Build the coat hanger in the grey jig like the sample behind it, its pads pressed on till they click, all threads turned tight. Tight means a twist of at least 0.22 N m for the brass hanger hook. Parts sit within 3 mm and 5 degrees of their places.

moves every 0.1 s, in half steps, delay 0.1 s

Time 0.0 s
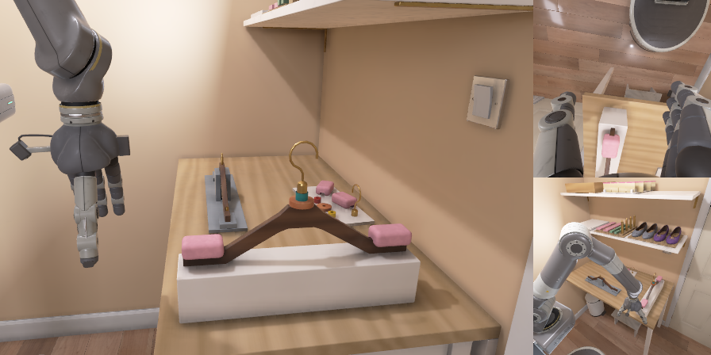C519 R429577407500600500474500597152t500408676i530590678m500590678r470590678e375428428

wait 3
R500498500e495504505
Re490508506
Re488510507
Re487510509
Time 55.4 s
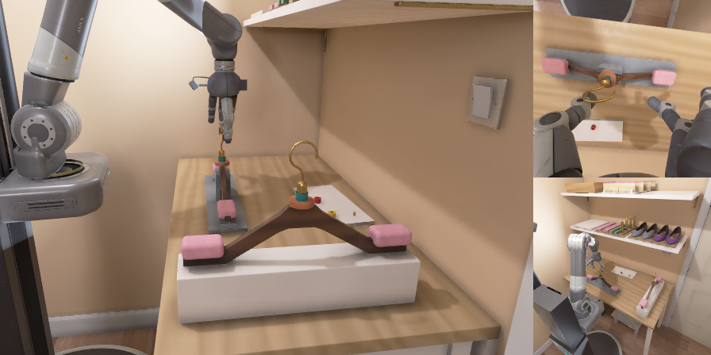C519 R466567552500600500478500598088t500444676i530624657m500555678r470625657e400457489

R450500524t500498499
R463498544
R489500555
R514500556
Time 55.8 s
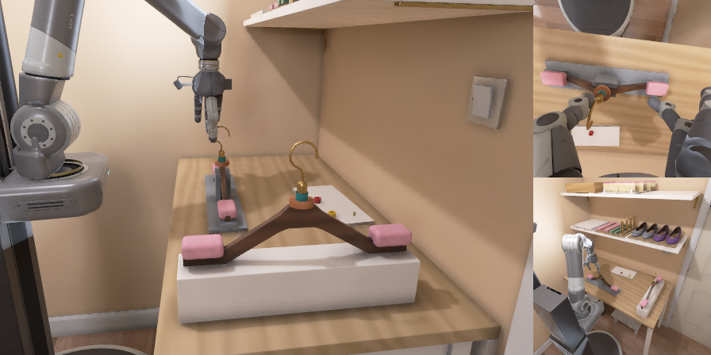C519 R457567558500600500478500598092t500440675i530624657m500555678r470625657e400457491

R540500542t500503500
R554500521
R558500493
R550502470t500501501
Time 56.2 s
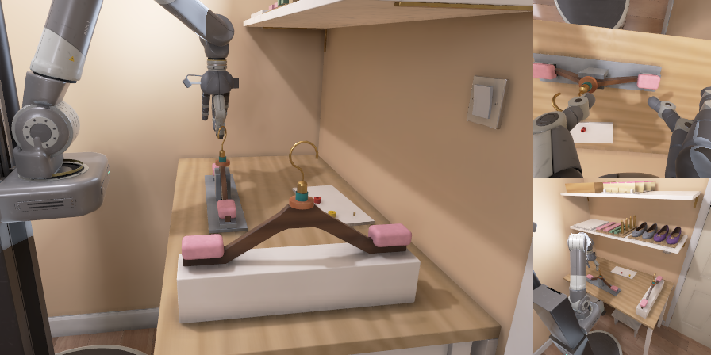C519 R466567566500600500479500598089t500443675i530624657m500555678r470625657e410461494

R530502450
R506500441
R477498448
R461498460501498498500t500498500
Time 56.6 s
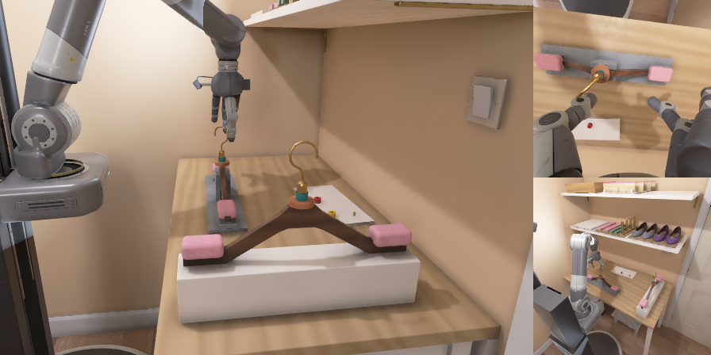C519 R470567555500600500478500598088t500444676i530624657m500555678r470625657e405459490

R473500464500484500500
R496500460500470500500
R510500463500466500500
R510500472498468501500
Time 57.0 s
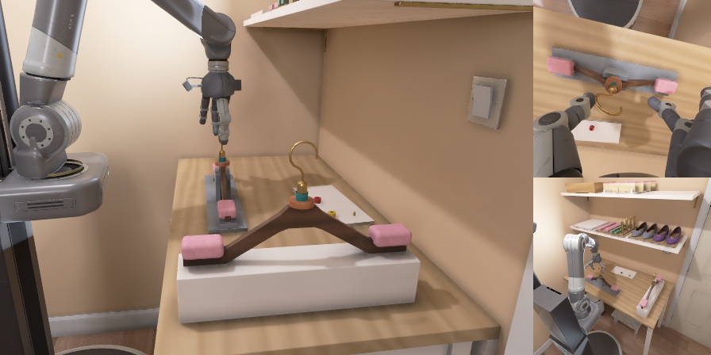C519 R466567547500600501464499593089t500443676i530624657m500555678r470625657e398457487

R506500485498480501500
hold
R500500500500500500500
hold
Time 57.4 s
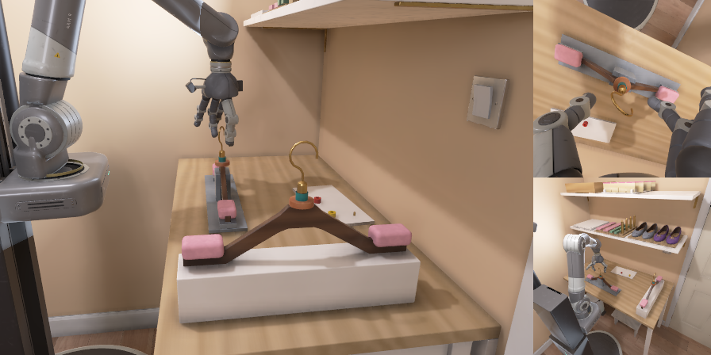C519 R468568544500600500452500588089t500443676i530624657m500555678r470625657e399457487

Rt500503500m500496500
R498500499500494500500t500511496m500488495
R498500501500486500500
R498502501500484500500t500511492m500487489
